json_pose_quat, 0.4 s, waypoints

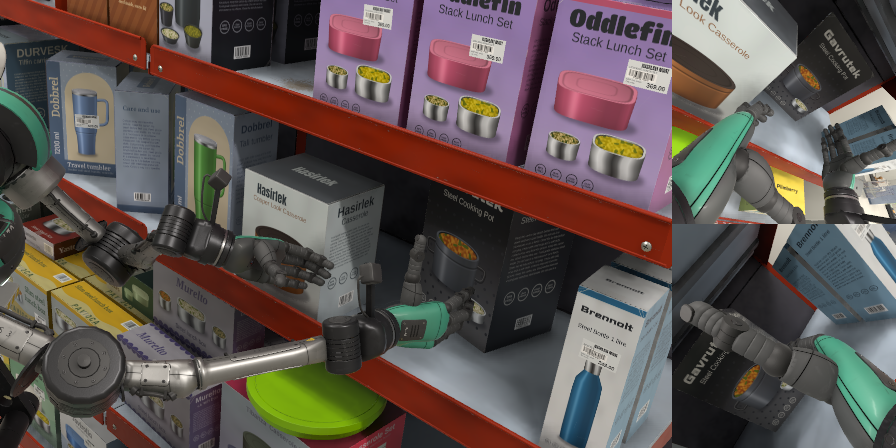R 742 -32 1262, 23 97 -3, 97 -23 -5, 76, tips 123 19 41, 23 111 122, 4 108 126, -12 104 122, -29 103 103. L 561 -30 1264, 81 -55 -23, -48 -83 28, 96, tips 15 36 106, 21 -130 107, 4 -130 108, -12 -131 105, -31 -125 83. Camera 481 -1069 1832, 9 91 -41, 99 -6 10
{"right": {"position": [0.742, -0.032, 1.262], "rotation": [0.447, -0.574, -0.432, -0.533], "gripper": 0.076, "thumb": [0.123, 0.019, 0.041], "index": [0.023, 0.111, 0.122], "middle": [0.004, 0.108, 0.126], "ring": [-0.012, 0.104, 0.122], "little": [-0.029, 0.103, 0.103]}, "left": {"position": [0.561, -0.030, 1.264], "rotation": [0.266, 0.774, -0.119, 0.562], "gripper": 0.096, "thumb": [0.015, 0.036, 0.106], "index": [0.021, -0.130, 0.107], "middle": [0.004, -0.130, 0.108], "ring": [-0.012, -0.131, 0.105], "little": [-0.031, -0.125, 0.083]}}

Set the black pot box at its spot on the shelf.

{"right": {"gripper": 0.075, "thumb": [0.124, 0.019, 0.041], "little": [-0.028, 0.104, 0.102]}, "left": {"position": [0.637, -0.016, 1.275], "rotation": [0.109, 0.774, -0.031, 0.623], "little": [-0.031, -0.125, 0.084]}}
